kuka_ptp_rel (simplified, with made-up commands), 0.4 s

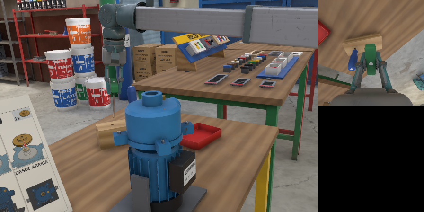R joints 3 94 286 289 1 -87 44, 1108 -53 207, 12 2 -99, 73 68 10, 20. Torso joints 613. Base. Camera 490 680 451, 50 -81 -31, -86 -51 -5

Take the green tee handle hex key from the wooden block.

PTP_REL {A1 0.25, A2 -0.34, A3 4.1, A4 4.1, A5 -0.01, A6 0.05, A7 -3.97}
GRIP(11.3)
